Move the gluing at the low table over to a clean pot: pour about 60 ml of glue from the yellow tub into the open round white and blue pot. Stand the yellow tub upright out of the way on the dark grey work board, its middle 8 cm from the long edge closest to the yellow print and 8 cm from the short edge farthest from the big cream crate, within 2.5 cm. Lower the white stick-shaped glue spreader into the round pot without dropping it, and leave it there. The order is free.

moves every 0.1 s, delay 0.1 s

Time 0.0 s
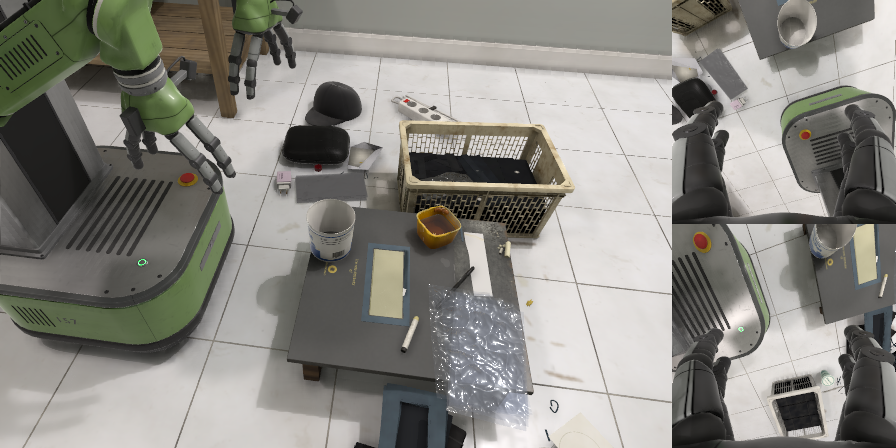C547 R442611389506599509592498461126t518426647i518574647m482574647r482426647e367577375 L466610458502600493455495411127t518574647i518426647m482426647r482574647e393572477

hold
R501502502501500500500t500506500i500494500m500494500r500506500 L500500501500499500500
R502505506502499500500t500512500i500489500m500489500r500511500 L501501503501498499500
R506511513505497500500t500511500i500489500m500489500r500511500e501502500 L502503506503496497500e499510500
R511518520509496500500t500509499i500490499m500490499r500510499 L504505510506494496500
R516524527513496500500t500506500i500489500m500489500r500511500 L505506514508491494500
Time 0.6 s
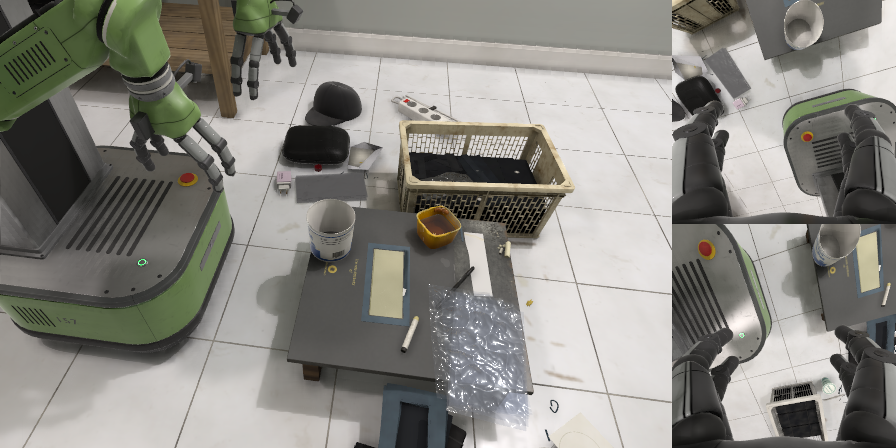C547 R444615394505599514593500463108t518438647i518562647m482562647r482438647e368578375 L467611460505600496459499409127t518574647i518426647m482426647r482574647e393573477

R522527533516495500500t500505500i500489500m500489500r500511500 L507506517509489493500
R527527534518495499500t500505500i500488500m500488500r500512500 L508506520509489491500
R531525534518497497500t500507500i500489500m500489500r500511500 L508505521510489490500
R536521531518499496500t500508500i500489500m500489500r500511500 L508503521510490490500
R541519528518500495500t500508500i500488500m500488500r500512500 L508500521510490489500
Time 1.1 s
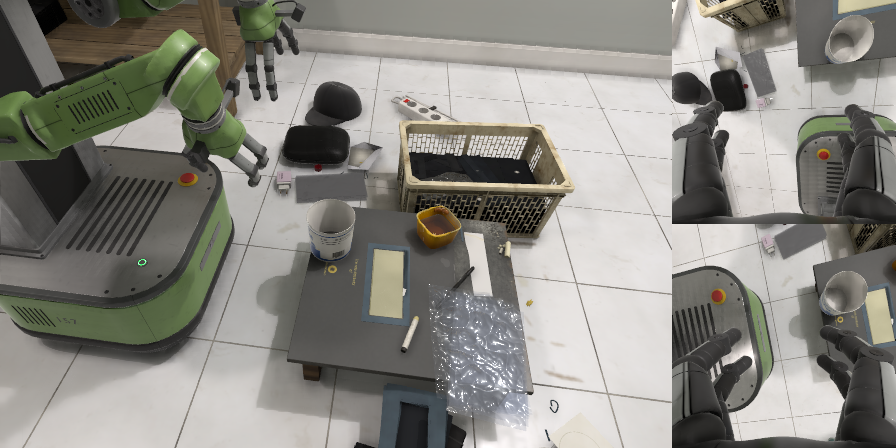C547 R459629413504589545596510472079t518449647i518544647m482544647r482456647e382588377 L471614472520597517481521404127t518574647i518426647m482426647r482574647e390582478

R545515521518503494500t500508500i500488500m500488500r500512500 L508498522510491489500
R548511514517505493500t500509500i500488500m500488500r500512500 L507496522510491488500
R551508505515507493500t500509500i500488500m500488500r500512500 L507494522511492488500
R552506498513509492500t500511500i500489500m500489500r500511500 L507491521511492487500
R551504489511510492500t500512500i500494500m500494500r500506500 L507489521510493487500
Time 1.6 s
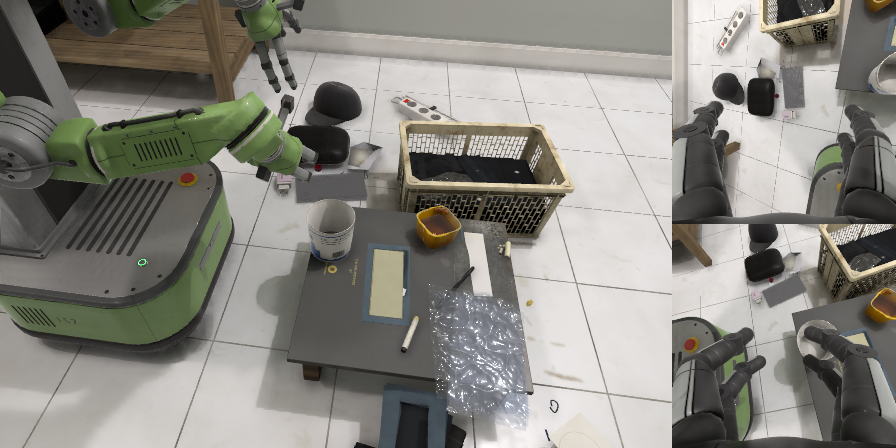C547 R482634421514574566594510468051t518461647i518528647m482528647r482472647e395592378 L475611483533587537500539408127t518574647i518426647m482426647r482574647e386586479

R549501482510511492500t500512500i500496500m500496500r500504500 L506487520510494487500
R548499476509512493500t500502499i500497499m500497499r500503499 L505484520511495486500
R544499472507513493500t500508497i500485495m500485495r500515495 L504483519511495486500
R541498467506513493500t500503500i500499500m500499500r500501500 L503483517510496488500
R537498463505513494500 L502483514509497489500
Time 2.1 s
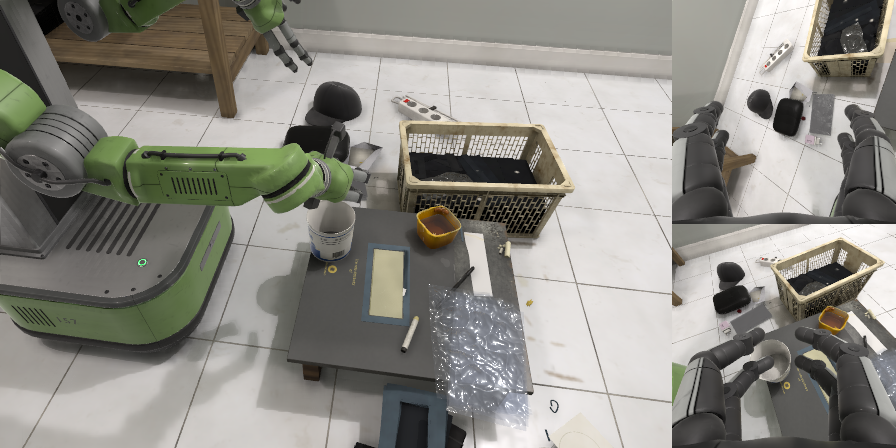C547 R508635411535560572587506452026t518475645i518516645m482516645r482484645e408594375 L479603495547569556521553418127t518574647i518426647m482426647r482574647e382589481

R535497460504513494500t500502501 L501486510507498491500
R531497458503513494500 L500491507505498495500
R528497455502514495500t500502500 L500495504503499497500
R525497453502514495500i500501500m500501500r500499500 L500498501
R522496451502513495500
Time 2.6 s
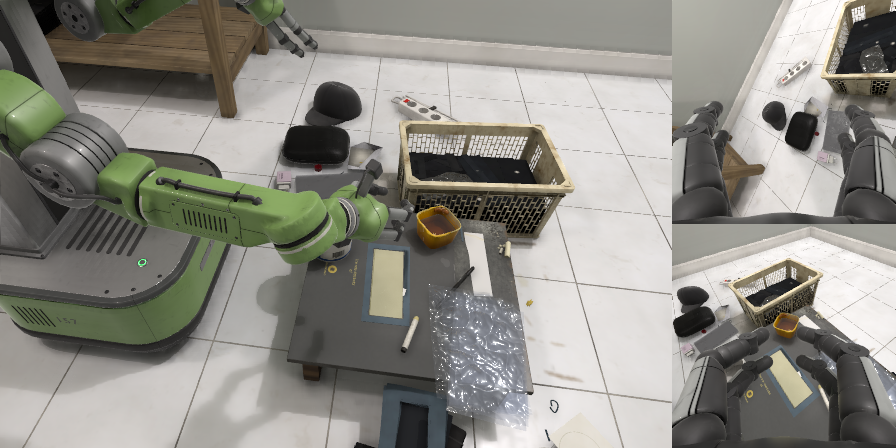C547 R526634389556550566575503434028t518478646i518522647m482522647r482478647e417593370 L480598499552557563529558424127t518574647i518426647m482426647r482574647e379589483

R520496450501513496500
R516497453501512496500
R512497457500511497500
R507497467500509498500
R504498478500506498500
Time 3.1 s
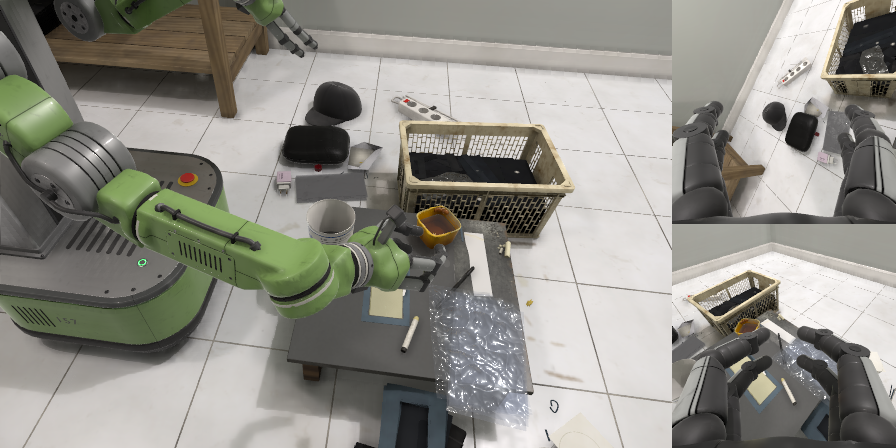C547 R536632365571545554560501420028t518478646i518522647m482522647r482478647e422591363 L480598499552557563529558424127t518574647i518426647m482426647r482574647e379589483

R502499488
hold
hold
hold
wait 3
Re498506502 Le502506499
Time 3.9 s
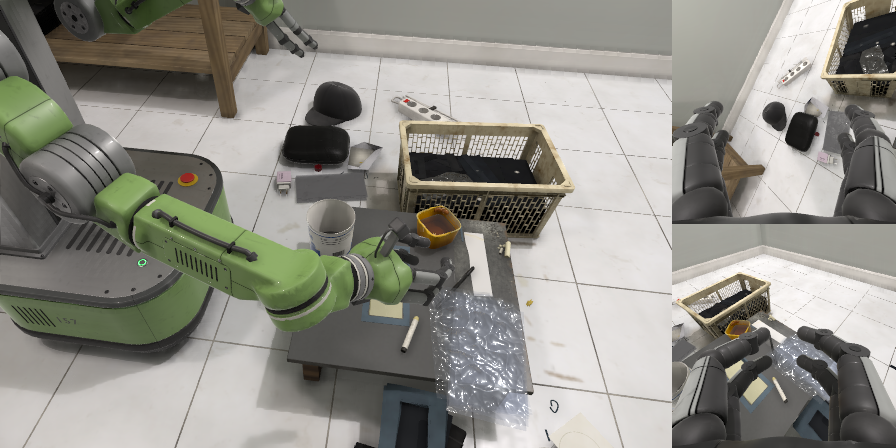C547 R537632361574544551557500418028t518478646i518522647m482522647r482478647e422591361 L479598499552557563529558424127t518574647i518426647m482426647r482574647e379589483

hold
hold
R499498500
hold
R500499500
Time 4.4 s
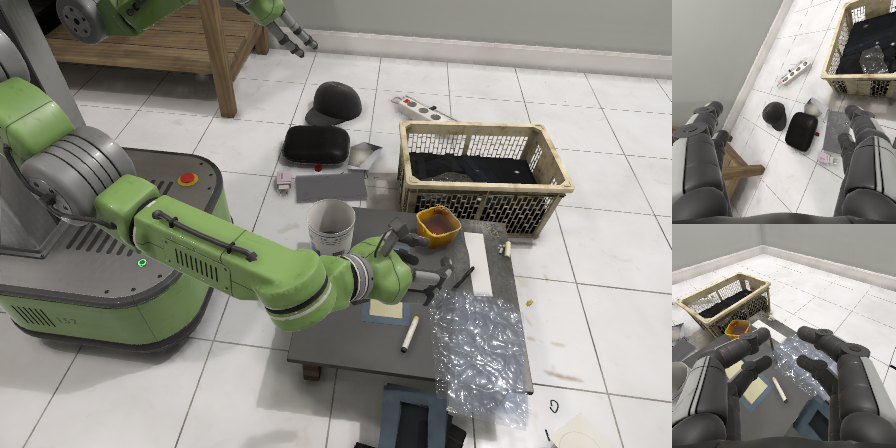C547 R537632361574544551557500418028t518478646i518522647m482522647r482478647e422592361 L479598499552557563529558424127t518574647i518426647m482426647r482574647e380591483

R500502500e500506501 L499502500
R500507501 L499507500
R499512501e500514501 L500512501e500513500
R500515500e499519500 L500517501e501518499
R499522500e499525500 L499522500e501524500
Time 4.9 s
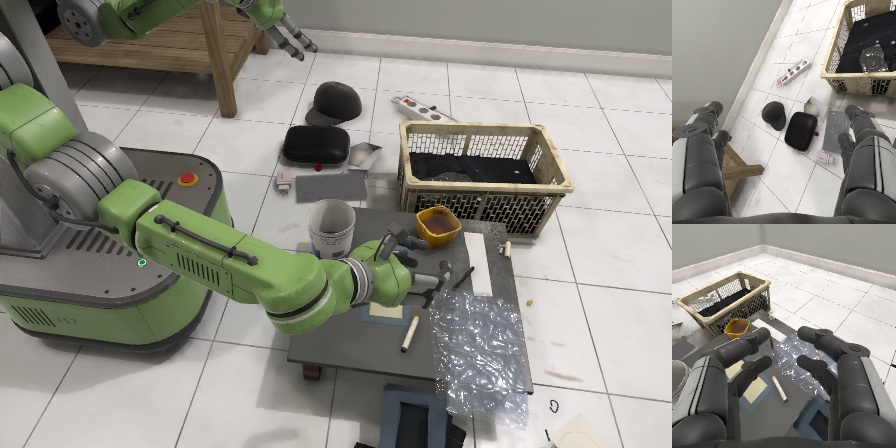C547 R537635361574544551557500418028t518478646i518522647m482522647r482478647e422595361 L479601499552557563529558424127t518574647i518426647m482426647r482574647e379594483

R500524500e500526500 L499524500e501526500
R500528500e500527500 L500529500e500527500
R500530500e501526500 L500531500e499526500
R499528500e500524500 L500528500e499524500
R500523500e500523500 L499524500e499523500
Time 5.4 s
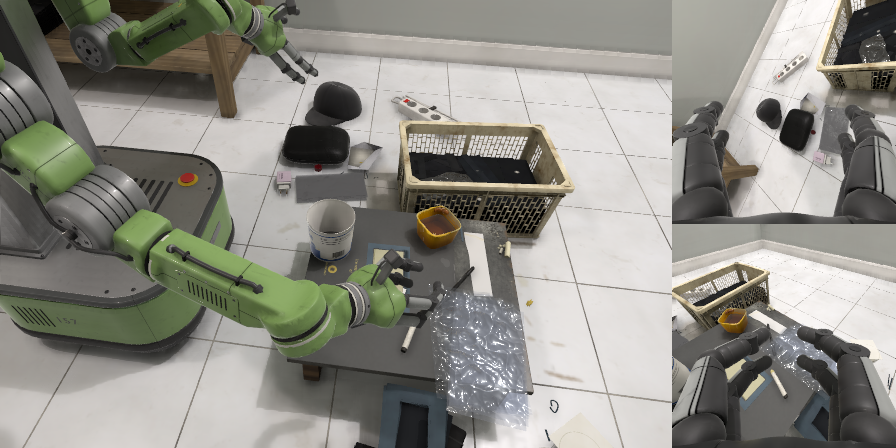C547 R537649361574544551557500418028t518478646i518522647m482522647r482478647e422609361 L479615499552557563529558424127t518574647i518426647m482426647r482574647e379607483

R500522500e500523500 L499522500e500523500
R500521500e500523500 L499522500e500523500
R499521500e499523501 L500522500e501523500
R499522500e499523501 L500522501e500523500
R500522500e500522500 L500522501e500522500
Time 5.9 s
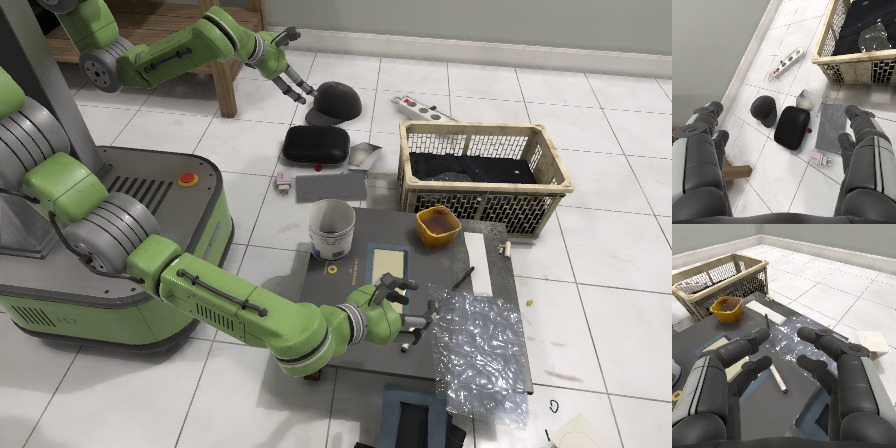C547 R537662361574544551557500418028t518478646i518522647m482522647r482478647e422621361 L479628499552557563529558424127t518574647i518426647m482426647r482574647e379620483

R500521500e500522500 L499522500e500522500
R500521500e500522501 L499521500e501522500
R500520501e499522501 L499520500e501522500
R500521501e500522501 L500521500e501522500
R500521500e500521500 L500522500e501522500
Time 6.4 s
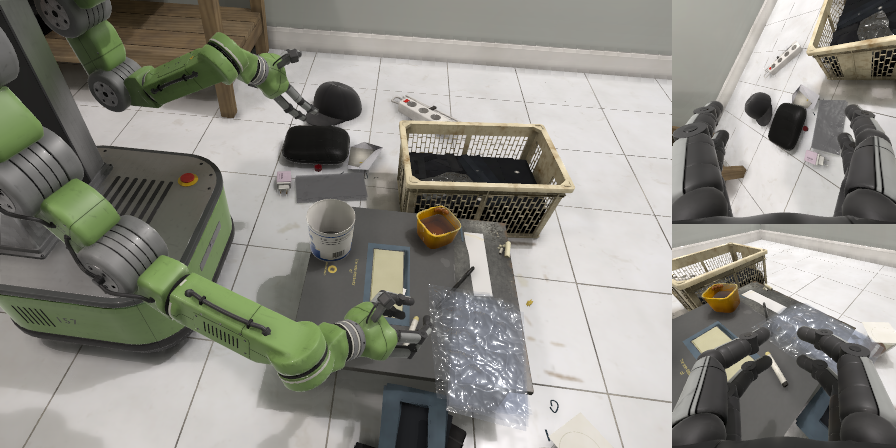C547 R537674361574544551557500418028t518478646i518522647m482522647r482478647e422633361 L479640499552557563529558424127t518574647i518426647m482426647r482574647e379631483

R499522500e500521500 L500522500e500522500
R500519500e499521500 L499520500e500521500
R500520500e499522500 L499520500e500521500
R500518500e499522500 L500519500e501522499
R499515500e499521501 L500516500e503522499
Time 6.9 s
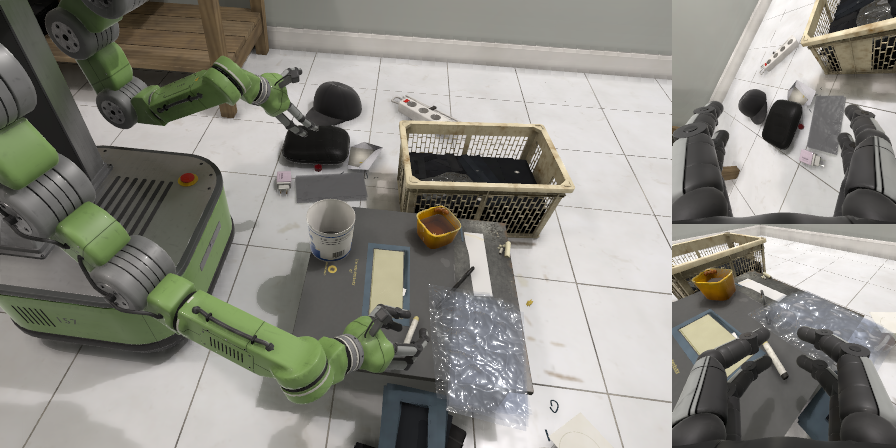C547 R537686361574544551557500418028t518478646i518522647m482522647r482478647e422647361 L479652499552557563529558424127t518574647i518426647m482426647r482574647e379645483

R500510500e499515501 L500510500e502516499
R500505500 L500505501e501507499
hold
hold
L499500500
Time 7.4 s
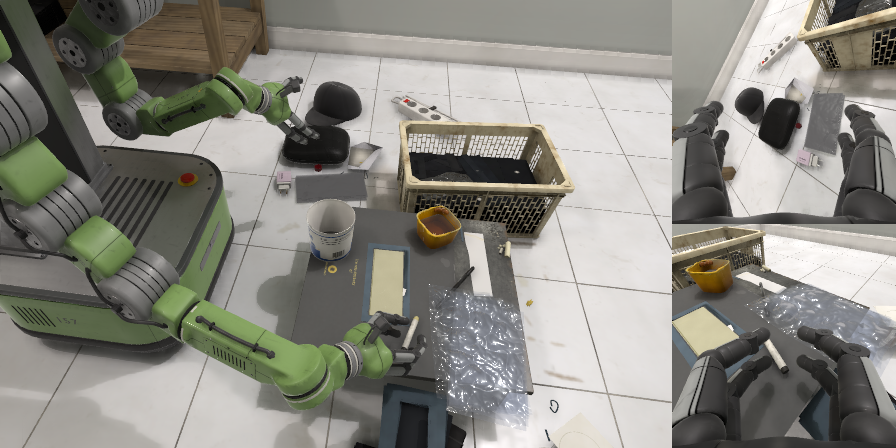C547 R537690361574544551557500418028t518478646i518522647m482522647r482478647e422651361 L480656499552557563529558424127t518574647i518426647m482426647r482574647e380650483

hold
Ri500499500m500499500r500501500
R500501500t500501500i500497499m500497499r500503499
R501502501t500505499i500492498m500492498r500508498
R501506502t500501500i500498500m500498500r500502500
R502510503t500504499i500494499m500494499r500506499
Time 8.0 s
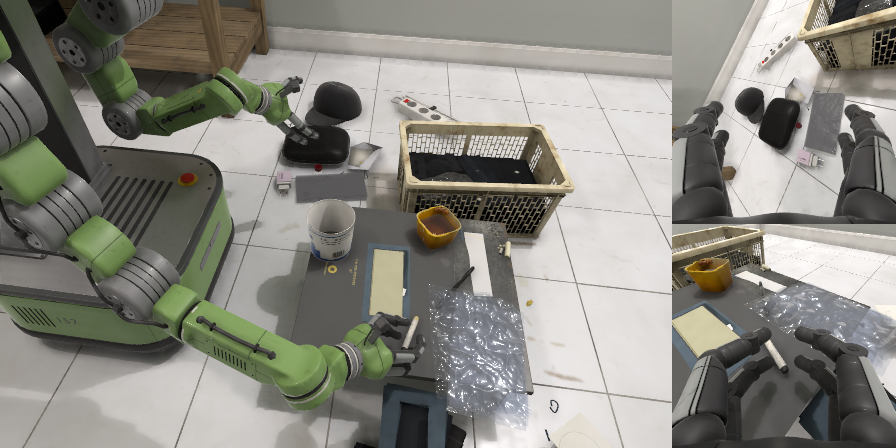C547 R537691361574544551557500418021t518481646i518518645m482518645r482482645e422651361 L479656499552557563529558424127t518574647i518426647m482426647r482574647e380649483

R503512504t500499501i500502501m500502501r500497501
R503512505r500499501
R502510504t500503501i500498501m500498501r500502501
R501507502t500505500
R501503501t500504499i500495499m500495499r500504499
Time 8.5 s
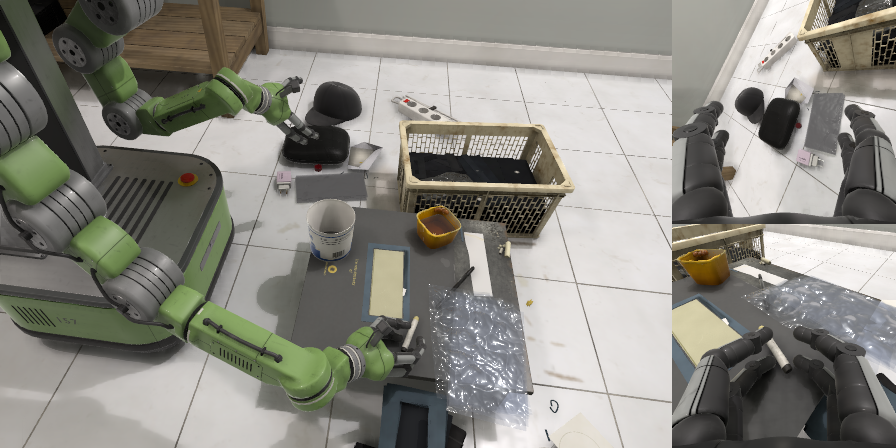C547 R538697363574544552557500418019t518482647i518517647m482517647r482483647e424651361 L479656499552557563529558424127t518574647i518426647m482426647r482574647e380649483

R501500500500500501500t500506498i500491497m500491497r500509497
Rt500501500i500499500m500499500r500501500
R500499500499500501500i500502501m500501501
Rt500498501r500498501
R500499501m500502501
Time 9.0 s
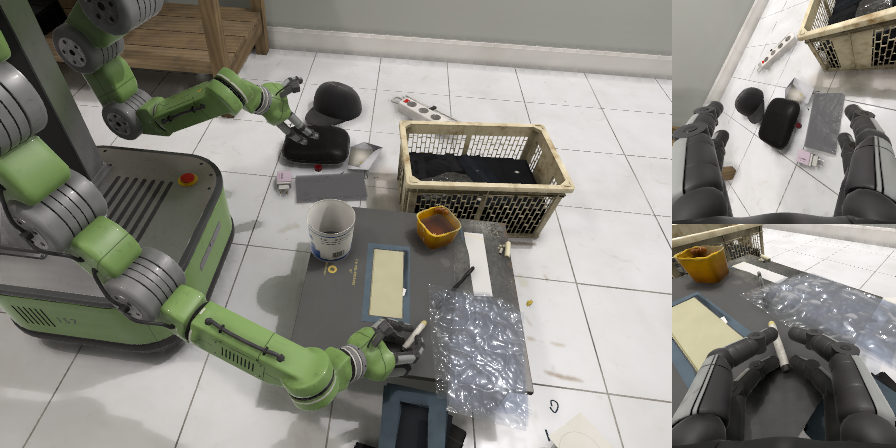C547 R539697363573545551557500418011t518486646i518513646m482514646r482486646e424651361 L479656499552557563529558424127t518574647i518426647m482426647r482574647e380649483

R500499500499497500500m500501500
R500499499499491500500
R500500498500487501500
R499502497500485501500m500499500
R498501496500486500500t500505500i500495500m500495500r500505500
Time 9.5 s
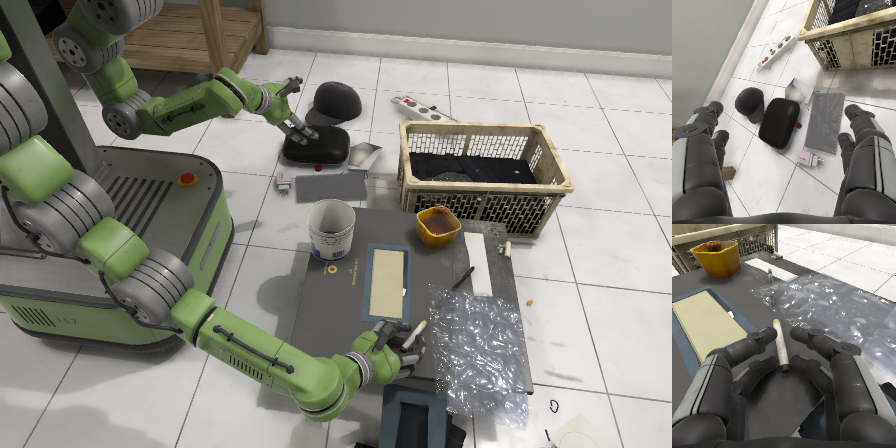C547 R539698363565546560568500427013t518486646i518514646m482515646r482486646e430647358 L479656499552557563529558424127t518574647i518426647m482426647r482574647e380649483

R497502497500490500500
R497502498500495501500t500505500i500495500m500495500r500505500
R498502500499498502500t500505500i500495500m500499499r500501499
Rt500505500i500495500m500499499r500500499 L500500500
R498503501498500502500t500504500i500495500
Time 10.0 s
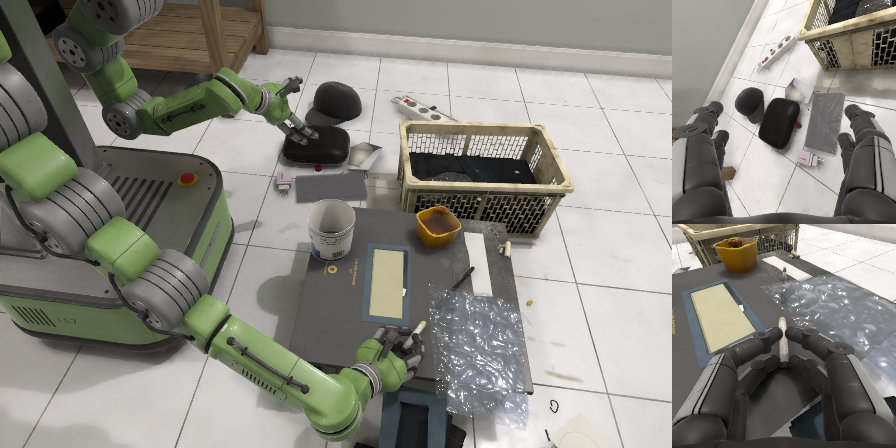C547 R538698362557546568577500436000t518493647i518508647m482513647r482488647e438640352 L479656499552557563529558424127t518574647i518426647m482426647r482574647e380649483

Rt500501499i500497498m500494498r500506498
R499502500498501502500t500504498i500493496m500490497r500510497
R499502500t500502498i500496497m500493498r500507498
R499502501499500502500
hold
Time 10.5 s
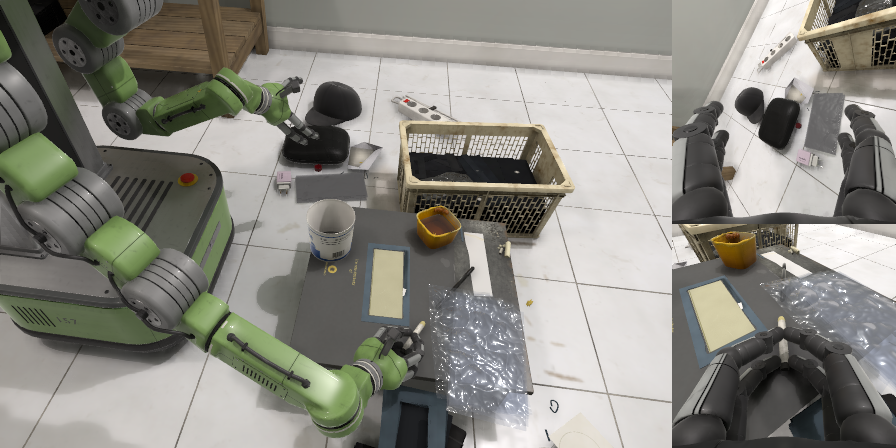C547 R538698362556549566576500435000t518494646i518507646m482512647r482489646e438641352 L479656499552557563529558424127t518574647i518426647m482426647r482574647e380649483

Ri500497499
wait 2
R498499501
R498495502499501501500
R497484505498501502500
R495472510497501503500
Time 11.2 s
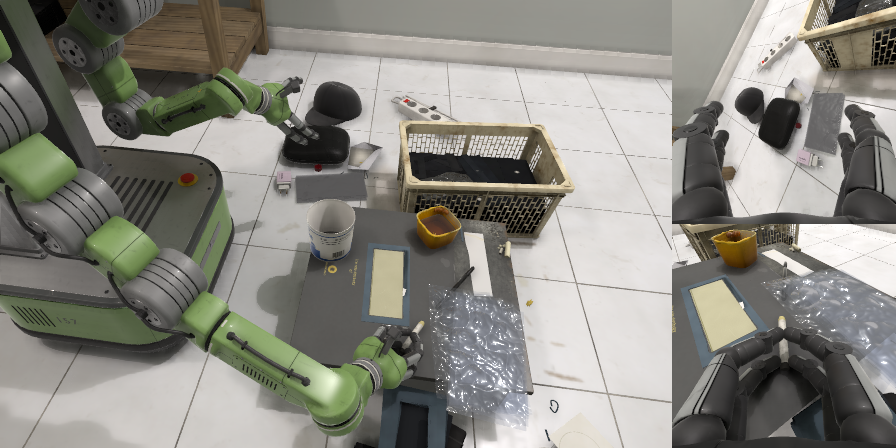C547 R537697362556550566576500435000t518494646i518507646m482512647r482489647e437641353 L479656499552557563529558424127t518574647i518426647m482426647r482574647e380649483

R491464518496502506500
R488459526494503508500
R486456530492504510500
R484457533491504511500
R483462535491505512500
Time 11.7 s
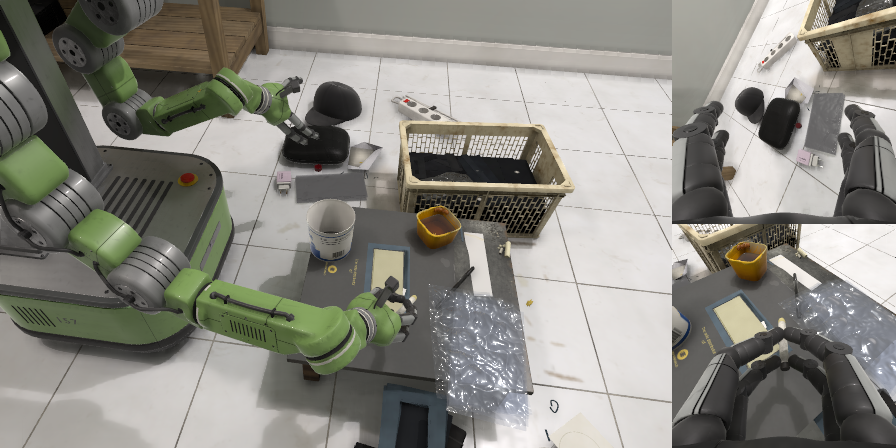C547 R532679372552563557573502432000t518494646i518507646m482512647r482489647e427644363 L479656499552557563529558424127t518574647i518426647m482426647r482574647e380649483

R482467537491505513500
R481471539490505514500
R481475541489505515500
R480478542488505516500
R480481542488505516500
